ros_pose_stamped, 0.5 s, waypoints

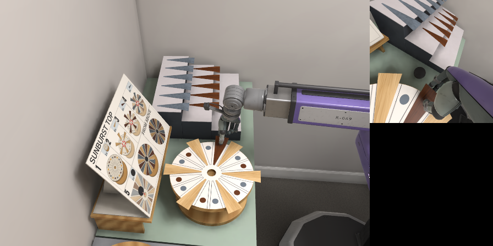R 619 -85 143, 13 41 -90, -4 -91 -42, 22, tips 14 29 122, 24 66 123, 6 66 123, -9 31 77, -18 32 68. Base. Camera 602 826 1109, 12 -71 -69, -99 -13 -4
pose: {position: {x: 0.6186, y: -0.0853, z: 0.1428}, orientation: {x: -0.974, y: 0.034, z: -0.058, w: 0.214}}
gripper: {position: 0.0222}
thumb: {thumb_x: 0.0144, thumb_y: 0.0289, thumb_z: 0.1217}
index: {index_x: 0.0240, index_y: 0.0657, index_z: 0.1232}
middle: {middle_x: 0.0063, middle_y: 0.0664, middle_z: 0.1229}
ring: {ring_x: -0.0086, ring_y: 0.0311, ring_z: 0.0772}
little: {little_x: -0.0181, little_y: 0.0324, little_z: 0.0679}
base: {forward: 0.0000, left: 0.0000, turn_left: 0.000}

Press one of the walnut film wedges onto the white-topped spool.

pose: {position: {x: 0.6169, y: -0.1036, z: 0.1468}, orientation: {x: -0.975, y: 0.055, z: -0.032, w: 0.214}}
thumb: {thumb_x: 0.0146, thumb_y: 0.0286, thumb_z: 0.1217}
index: {index_x: 0.0233, index_y: 0.0665, index_z: 0.1227}
middle: {middle_x: 0.0061, middle_y: 0.0660, middle_z: 0.1227}
ring: {ring_x: -0.0087, ring_y: 0.0312, ring_z: 0.0781}
little: {little_x: -0.0180, little_y: 0.0327, little_z: 0.0699}
